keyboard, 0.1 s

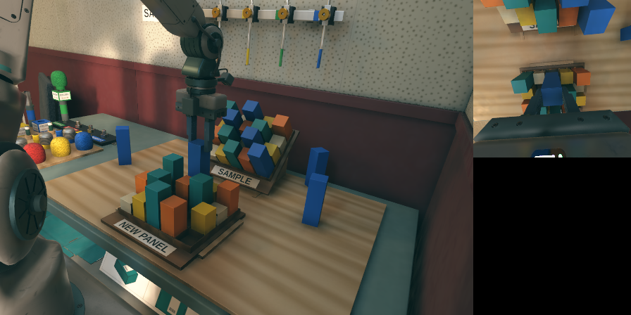R -70 233 636, 0 100 0, 84 0 -55, 37. Base. Camera 408, 3 38 92, 100 -7 0

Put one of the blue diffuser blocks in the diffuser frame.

> f7 x15
